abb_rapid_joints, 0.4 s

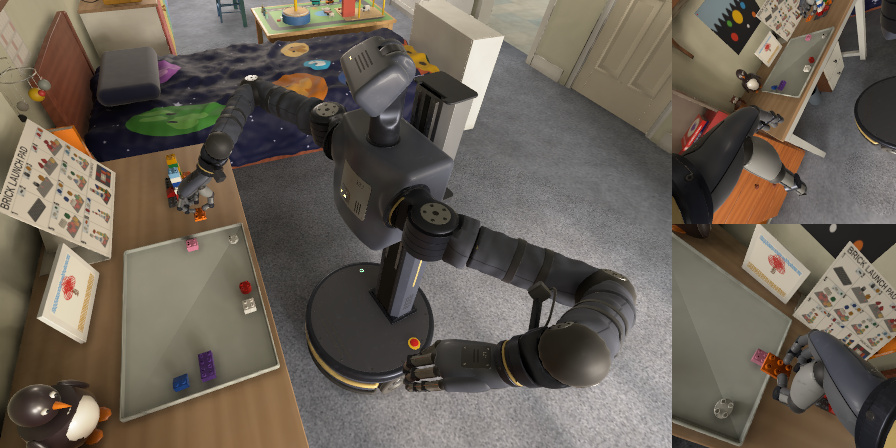R joints 82 73 -83 130 55 -74 71, 478 -277 120, 0 6 -100, 99 -15 0, 7, tips 17 31 106, 18 63 108, 7 44 68, -10 42 60, -22 41 54. L joints 91 126 -60 115 132 -93 -44, 222 470 284, 0 0 -100, -71 70 0, 96, tips 15 12 123, 21 -106 124, 4 -106 125, -13 -107 122, -28 -104 102. Torso joints 542. Base. Camera 499 571 902, -33 -58 -74, -88 48 2
T_ROB_R: MoveAbsJ [82.1,73.1,-82.8,129.7,55.0,-73.9,70.7], vmax, fine, tool0;
T_ROB_R: g_MoveTo 7.4;
T_ROB_R: Set_thumb [17.2,31.0,106.4];
T_ROB_R: Set_index [17.8,62.6,108.2];
T_ROB_R: Set_middle [6.6,44.2,67.5];
T_ROB_R: Set_ring [-9.9,41.7,59.9];
T_ROB_R: Set_little [-21.6,40.8,54.1];
T_ROB_L: MoveAbsJ [91.5,125.6,-60.0,115.4,132.2,-92.7,-43.7], vmax, fine, tool0;
T_ROB_L: g_MoveTo 96.0;
T_ROB_L: Set_thumb [15.1,12.0,123.1];
T_ROB_L: Set_index [21.1,-105.7,124.2];
T_ROB_L: Set_middle [4.0,-106.2,125.3];
T_ROB_L: Set_ring [-12.5,-106.9,121.6];
T_ROB_L: Set_little [-28.1,-104.4,102.2];
Set_torso [541.9];
Set_base [0.0,0.0,0.0];

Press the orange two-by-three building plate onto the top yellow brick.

T_ROB_R: MoveAbsJ [80.8,86.2,-80.0,121.1,65.3,-62.9,49.6], vmax, fine, tool0;
T_ROB_R: g_MoveTo 0.0;
T_ROB_R: Set_thumb [17.7,34.5,104.9];
T_ROB_R: Set_index [18.7,58.1,105.8];
T_ROB_R: Set_middle [6.6,44.3,64.0];
T_ROB_R: Set_ring [-9.8,43.1,56.6];
T_ROB_R: Set_little [-21.8,41.8,51.4];
T_ROB_L: MoveAbsJ [91.4,125.6,-60.0,115.5,132.1,-92.7,-43.7], vmax, fine, tool0;
